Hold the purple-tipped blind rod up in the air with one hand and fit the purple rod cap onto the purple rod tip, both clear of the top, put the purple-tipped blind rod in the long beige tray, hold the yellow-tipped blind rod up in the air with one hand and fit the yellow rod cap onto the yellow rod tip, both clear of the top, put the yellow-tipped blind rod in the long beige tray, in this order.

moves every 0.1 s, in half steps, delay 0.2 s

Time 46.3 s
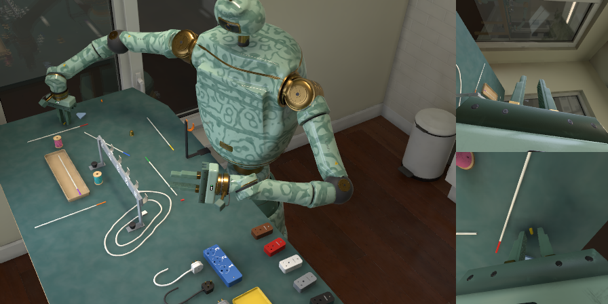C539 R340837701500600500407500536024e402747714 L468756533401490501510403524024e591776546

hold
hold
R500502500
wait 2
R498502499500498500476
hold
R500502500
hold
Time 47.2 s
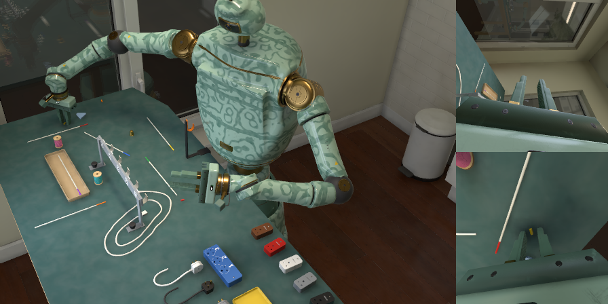C539 R340837701500600500407500536005e402748713 L468756533401490501510403524024e591776546

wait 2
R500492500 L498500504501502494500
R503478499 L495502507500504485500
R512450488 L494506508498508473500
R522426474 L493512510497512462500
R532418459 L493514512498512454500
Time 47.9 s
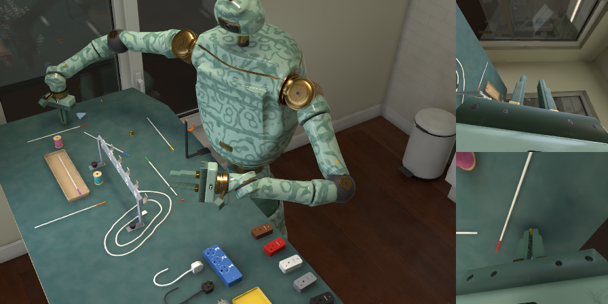C539 R340833700500600500407500536005e403743717 L467757534400498503503403524024e592767541

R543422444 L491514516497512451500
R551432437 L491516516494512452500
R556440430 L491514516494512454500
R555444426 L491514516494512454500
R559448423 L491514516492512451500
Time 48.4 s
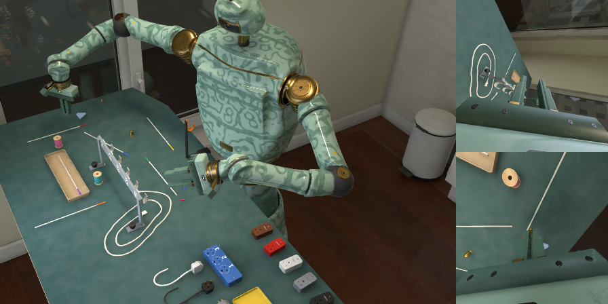C539 R350813686499600500407499536005e407732725 L464762537409540512465411529024e583753533

R560452421 L493514517492512451500
R559454423 L496514516490512452500
R560456421 L496512514487510453500
R560456421 L496510514487510453500
R560458421 L497510512487512453500
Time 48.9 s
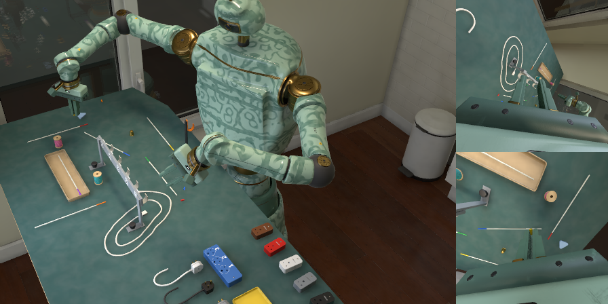C539 R366799664500600500407500536005e406733723 L462766541438577516434437541024e564738529

R560458421 L497508512486512455500
R560458421e474516443 L498506510484510456500
R560456421500502500500 L501506509484510456500
R559454423 L502504505486510461500
R557456427 L503502503485508468500
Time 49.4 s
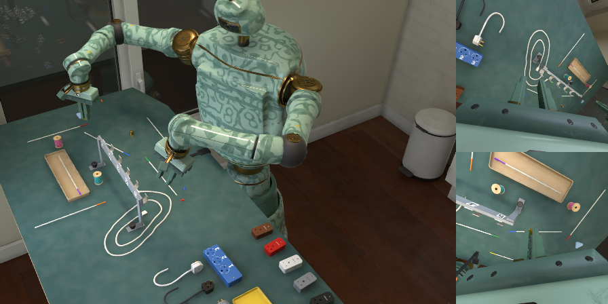C539 R382787641500600500407500536005e399738709 L461768544477597508420476555024e543722533

R547462442 L502500501490506478500
R532472459 L502500501495504487500
R518484479
hold
R500500500
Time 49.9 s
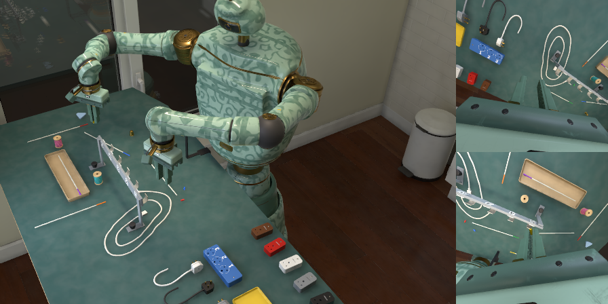C539 R394778625500600500407500537005e395739695 L462769544500600500421500561024e533715538

hold
hold
B500500496
B499499490
B499499482
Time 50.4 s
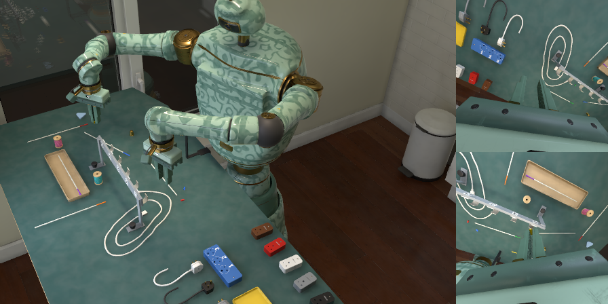C539 R394777625500600500407500537005e395739696 L462769545500600500421500561024e533715538

B498499474
L499498502 B498499466
B497499460
B496498453
B496498447
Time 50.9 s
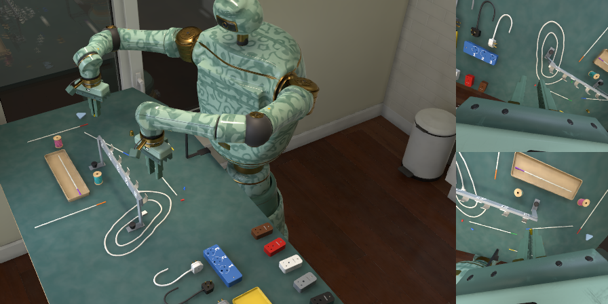C539 R391777639500600500411500546005e400739712 L451769553500600500427500568024e520715540

B496498441
B496497436
B495497432
B495497428
B495497424
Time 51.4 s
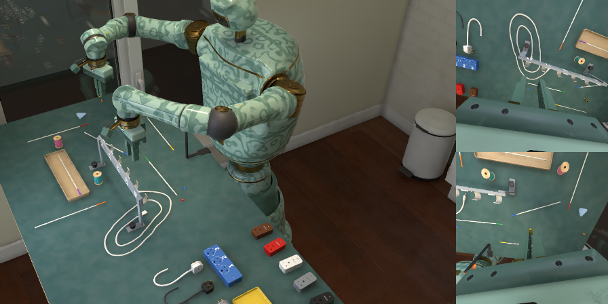C539 R391778673500600500423500564005e417739743 L430769576500600500444500583024e493715549

B494497422
B494497420
B494498419
B494497419
B494497419
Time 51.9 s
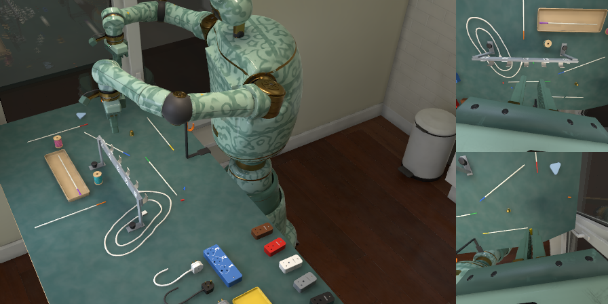C539 R403778717500600500446500584005e449739777 L411769613500600500471500596024e463715568

B494497420
B495497422
B495497425
B495498428
B495498432
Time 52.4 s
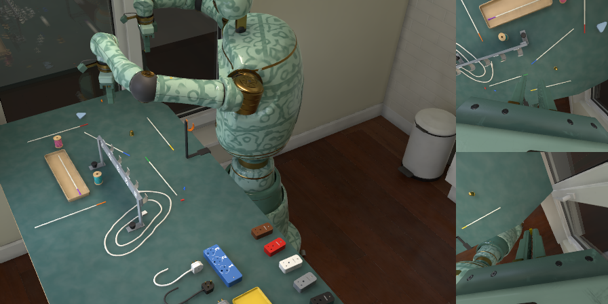C539 R428778757500600500474500597005e490739799 L404769654500600500502500600024e440715596

B495497437
B496498442
B497498448
B497498454
B497499461
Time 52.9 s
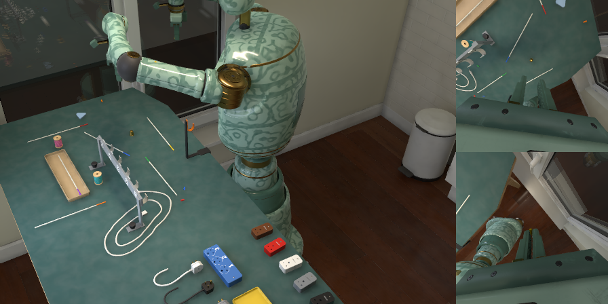C539 R456778781500600500499500600005e525739807 L408769688500600500527500596024e429715622

B497499467
B498499475
B499499482
B500499490
hold
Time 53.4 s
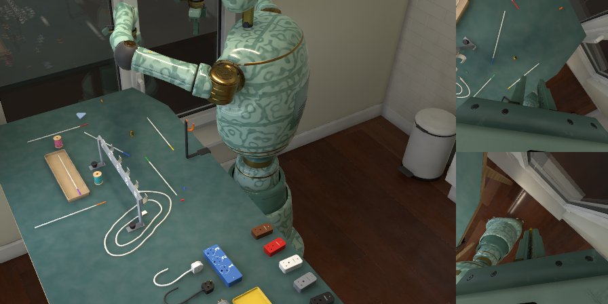C539 R473777791500600500512500599005e543739808 L413769705500600500539500592024e425715635

hold
hold
hold
hold
L503502497500492500500
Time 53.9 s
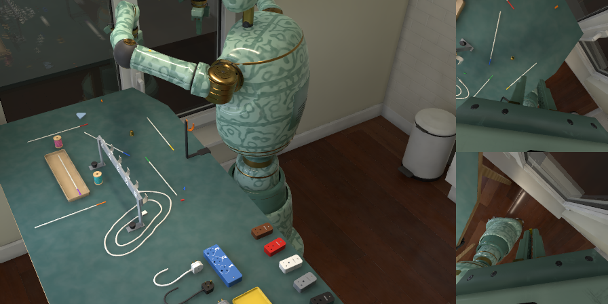C539 R475778792500600500513500599005e543739808 L414769706500600500540500592024e425715636

L508508492500482500500
L513516486500468500500
L519524480500456500500
L524530473500450500500
L528534470500448500500
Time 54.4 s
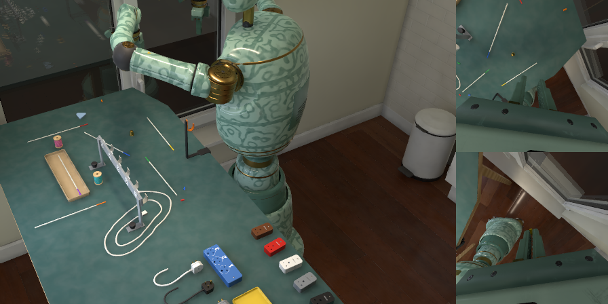C539 R475778792500600500513500599005e543739808 L416773704500600500517500599024e424718632

L530536469501448498500
L531536468501448498500
L535536465500448500500
L535538463500448500500e496542468
L535540463499448497500
